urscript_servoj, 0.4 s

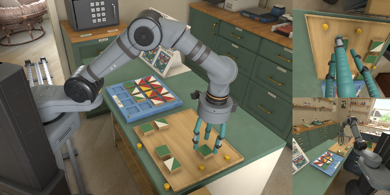R joints 66 14 40 84 -18 66 -14, 201 -557 53, 1 1 -100, -100 -9 -1, 61. Torso joints 733. Base. Camera -411 -568 671, 76 29 -58, 36 -93 0
servoj([1.1457, 0.2480, 0.6900, 1.4716, -0.3083, 1.1596, -0.2360])
rq_move(134)
set_torso([0.733])
set_base([0.000, 0.000, 0.0000])

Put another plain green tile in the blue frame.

servoj([1.1413, 0.2536, 0.6898, 1.4832, -0.3022, 1.1351, -0.2273])
set_base([0.000, 0.000, -0.0001])
